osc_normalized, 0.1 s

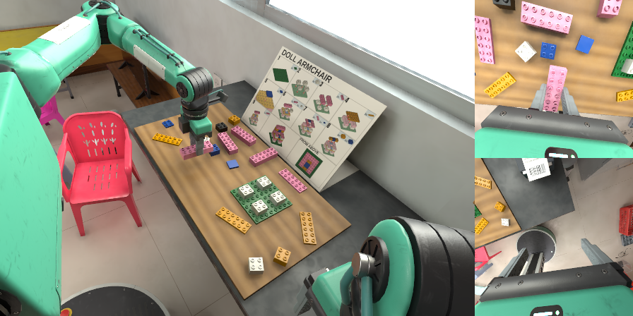R 443 -333 268, 0 0 -100, 0 -100 0, 110. L 465 263 80, 1 0 -100, 12 -99 0, 31. Base. Camera 288 -346 642, 34 64 -69, 92 -39 8

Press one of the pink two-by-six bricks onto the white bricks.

[0.000, 0.000, 0.000, 0.000, 0.000, 0.000, -1.00, 0.081, -0.105, 0.003, 0.003, 0.004, 0.008, 1.00, 0.000, 0.000, 0.000]
